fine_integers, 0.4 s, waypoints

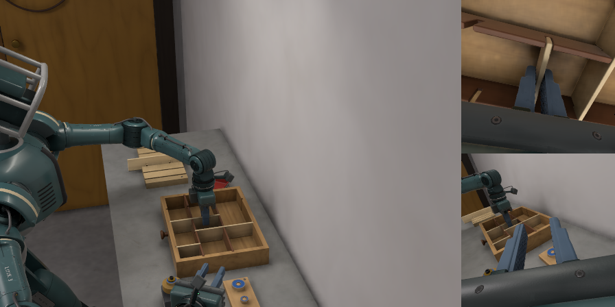R 541 -334 208, 42 91 0, 91 -42 0, 30. L 549 107 47, 1 1 -100, 13 -99 -1, 9. Base. Camera 477 -1400 1096, 9 87 -48, 99 -11 -1
54146,-33405,20814,-15184,-9702,-15243,2973,54855,10651,4691,-31260,-2078,-99,852,0,0,0

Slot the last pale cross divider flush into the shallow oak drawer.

54069,-33376,20733,-15105,-9738,-15227,2973,54841,10640,4642,-31334,-1979,34,3039,-48,-18,2
